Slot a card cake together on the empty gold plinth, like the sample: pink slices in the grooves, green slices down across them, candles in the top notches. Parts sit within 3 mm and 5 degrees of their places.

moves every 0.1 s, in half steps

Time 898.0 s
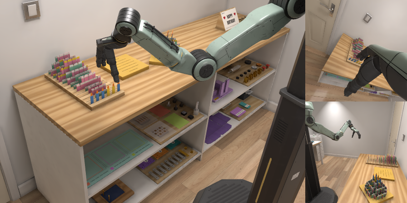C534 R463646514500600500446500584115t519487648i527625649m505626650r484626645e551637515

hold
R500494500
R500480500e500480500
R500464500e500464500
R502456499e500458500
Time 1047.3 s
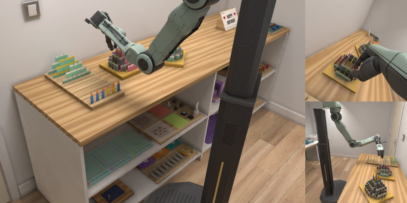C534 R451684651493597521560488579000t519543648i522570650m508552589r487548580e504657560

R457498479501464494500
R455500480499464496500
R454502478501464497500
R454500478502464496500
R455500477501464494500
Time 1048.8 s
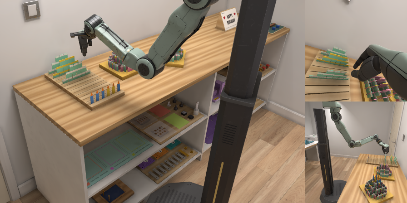C534 R413685633490599513459484590000t519543648i522570650m508552589r487548580e504660554

R458516480499468496500
R464522483501472497500
R479530490500482500500
R492530496
R502520499500498500500
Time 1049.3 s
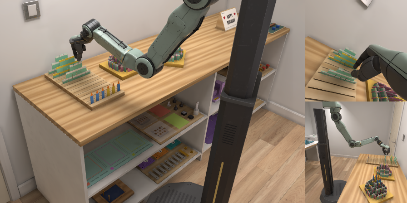C534 R407692629490599511443485581000t519543648i522570650m508553589r487548580e503659554

hold
R500500500
hold
R500502500
R501516502
R501532502
R500534500
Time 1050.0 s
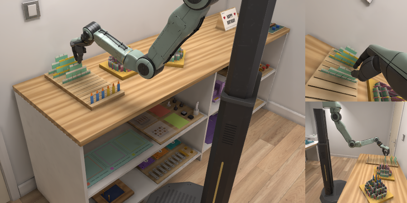C534 R407695630491599511443486581000t519543648i522570650m508553589r487548580e503659554

R500528500
R502516499
hold
hold
Rt500501500i500499500
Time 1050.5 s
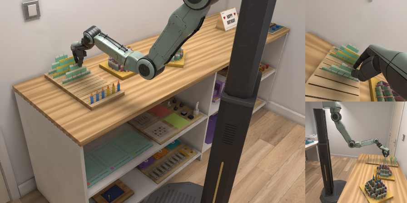C534 R407699630490599511443485581000t519543648i522570650m508553589r487548580e504660553

Rt500504500i500496500
hold
Rt500504500i500495500
Rt500504500i501495500
Rt500504500
